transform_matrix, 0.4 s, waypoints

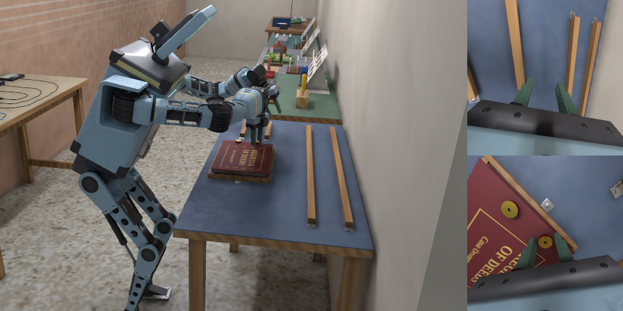R 501 142 57, 1 -1 -100, 51 86 -1, 36. L 563 360 129, 45 10 -89, 87 -24 42, 44. Base. Camera 639 -1756 778, -11 92 -39, 99 14 4
right matrix: -0.859 0.512 0.006 0.501 0.512 0.859 -0.010 0.142 -0.010 -0.006 -1.000 0.057; gripper: 0.036
left matrix: 0.172 0.875 0.453 0.563 0.966 -0.239 0.096 0.360 0.192 0.421 -0.886 0.129; gripper: 0.044
base: 0.000 0.000 0.000

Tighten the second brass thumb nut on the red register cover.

right matrix: -0.931 -0.364 0.011 0.501 -0.364 0.931 -0.008 0.142 -0.007 -0.012 -1.000 0.057
left matrix: 0.172 0.875 0.453 0.563 0.966 -0.239 0.096 0.360 0.192 0.421 -0.887 0.129
